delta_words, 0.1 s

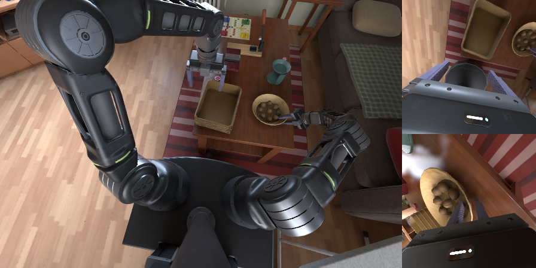R 509 934 494, -38 84 39, 59 54 -60, 30. L 20 560 456, 0 100 0, 99 0 -17, 110. Camera 1439, 0 92 39, 100 0 0

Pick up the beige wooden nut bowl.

R right 0 tipaway 0 close 30 L right 0 tipaway 0
